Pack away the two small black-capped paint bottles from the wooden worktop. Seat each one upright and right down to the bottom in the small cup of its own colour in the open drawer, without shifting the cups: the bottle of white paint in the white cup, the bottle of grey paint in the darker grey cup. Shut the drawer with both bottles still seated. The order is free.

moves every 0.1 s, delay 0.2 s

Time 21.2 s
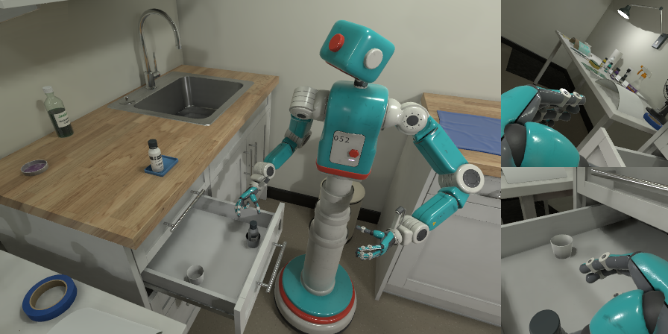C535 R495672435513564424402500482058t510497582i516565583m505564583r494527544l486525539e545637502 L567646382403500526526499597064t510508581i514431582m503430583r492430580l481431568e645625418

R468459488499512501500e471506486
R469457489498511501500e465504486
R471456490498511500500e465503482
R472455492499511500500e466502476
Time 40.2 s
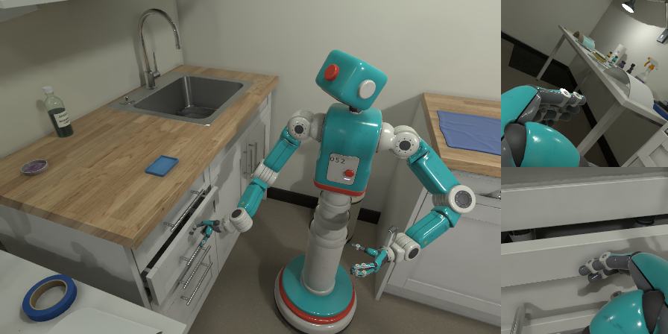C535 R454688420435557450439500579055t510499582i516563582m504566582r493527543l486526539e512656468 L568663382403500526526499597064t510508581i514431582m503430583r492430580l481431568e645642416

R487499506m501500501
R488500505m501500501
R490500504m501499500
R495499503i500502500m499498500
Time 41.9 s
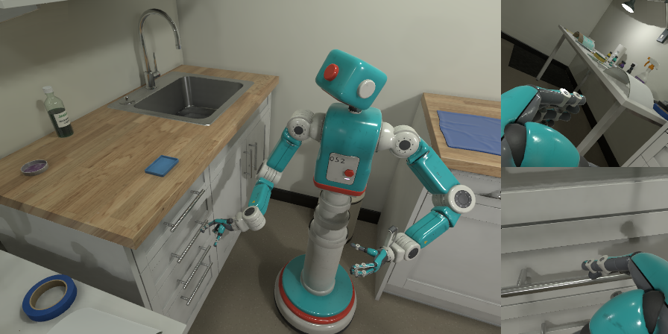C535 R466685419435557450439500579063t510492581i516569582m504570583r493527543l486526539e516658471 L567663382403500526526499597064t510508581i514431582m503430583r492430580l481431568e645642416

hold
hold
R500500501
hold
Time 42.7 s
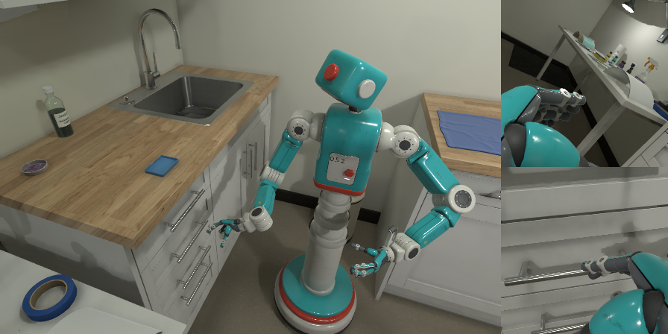C535 R470685418435557450439500579063t510492581i516568583m504570583r493527543l486526539e518659470 L567663382403500526526499597064t510508581i514431582m503430583r492430580l481431568e645642416

hold
hold
hold
hold
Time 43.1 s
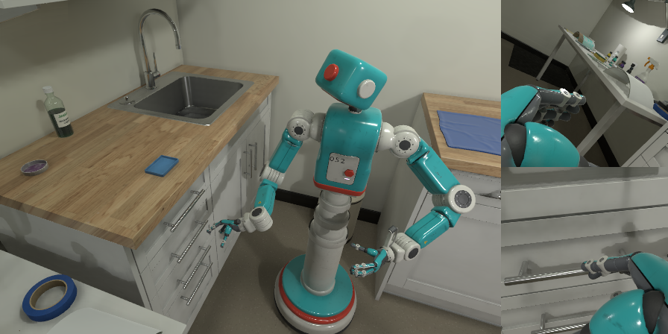C535 R470685418435557450439500579063t510492581i516568583m504570583r493527543l486526539e518660470 L567663382403500526526499597064t510508581i514431582m503430583r492430580l481431568e645642416

done
